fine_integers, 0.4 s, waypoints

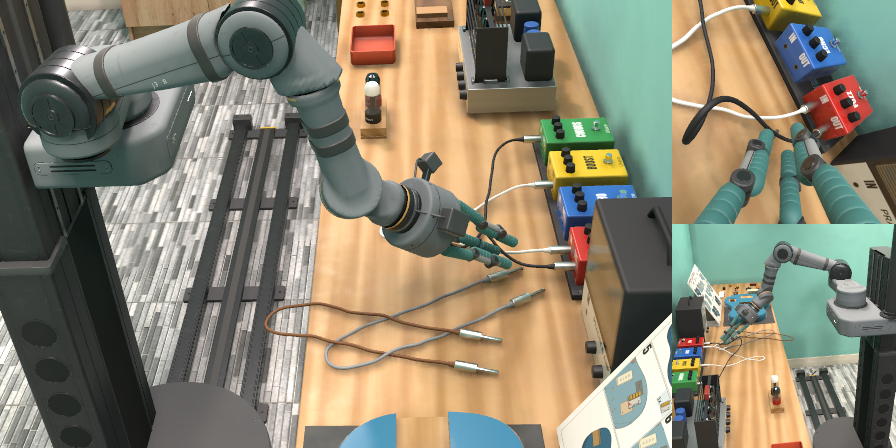R 646 -124 55, 72 32 -62, 57 24 78, 24. Base. Camera 497 -1173 884, -7 80 -59, 100 4 -6
64638,-12431,5520,13570,20643,10078,2387,0,0,0

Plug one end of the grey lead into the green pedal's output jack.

63275,-12994,2480,13548,20598,10070,2389,3,-18,-5
